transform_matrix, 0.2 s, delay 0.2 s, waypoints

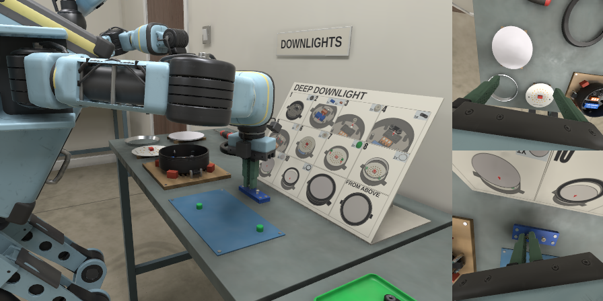R 505 -272 29, 0 0 -100, 49 -87 0, 7. L 465 257 188, 0 0 -100, 0 -100 0, 110. Base. Camera 142 -955 335, 38 88 -28, 92 -39 1
right matrix: 0.871 0.491 0.001 0.505 0.491 -0.871 0.002 -0.272 0.002 -0.001 -1.000 0.029; gripper: 0.007
left matrix: 1.000 0.000 0.000 0.465 0.000 -1.000 0.000 0.257 0.000 0.000 -1.000 0.188; gripper: 0.110
base: 0.000 0.000 0.000

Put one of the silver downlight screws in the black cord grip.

right matrix: 0.871 0.491 0.002 0.503 0.491 -0.871 0.003 -0.267 0.003 -0.002 -1.000 0.051; gripper: 0.000
left matrix: 1.000 0.000 -0.001 0.465 0.000 -1.000 0.000 0.256 -0.001 0.000 -1.000 0.188
